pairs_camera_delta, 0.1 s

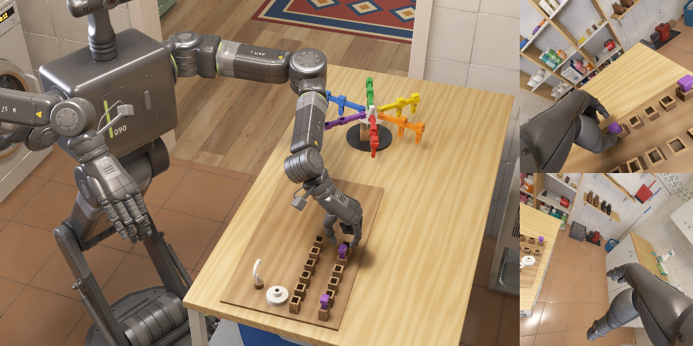R -259 87 1451, 3 77 63, 68 45 -58, 96, tips 15 -12 123, 21 106 124, 4 106 125, -13 107 122, -28 104 102. L 200 164 1777, 2 78 63, -94 -19 27, 17, tips 15 -24 124, 15 -70 125, 7 -43 74, -10 -40 66, -22 -40 59. Base. Camera 1352, -3 -78 -63

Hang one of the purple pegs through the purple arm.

R: position x=+0 y=+0 z=+0 rotation rx=-0.1 ry=+0.0 rz=+0.0 | L: position x=+0 y=-2 z=+2 grip=+1 thumb thumb_x=+0 thumb_y=+0 thumb_z=+0 index index_x=+0 index_y=+1 index_z=+0 middle middle_x=+0 middle_y=-1 middle_z=-1 ring ring_x=+0 ring_y=+0 ring_z=+0 little little_x=+0 little_y=+0 little_z=-1 | base forward=+0 left=+0 turn_left=+0.0
